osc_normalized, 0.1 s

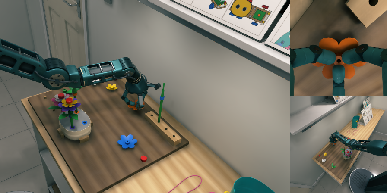R 682 -80 852, 3 -4 -100, -96 -28 -2, 12, tips 0 -14 136, 13 7 136, -13 7 136. Base. Camera 119 -850 1634, 49 62 -61, 82 -58 7

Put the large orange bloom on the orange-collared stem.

[0.000, 0.000, 0.018, 0.000, 0.000, 0.000, 1.00, 0.000, 0.000, 0.000, 0.000, 0.000, 0.000, 0.000, 0.000, 0.000, 0.000, 0.000, 0.000]
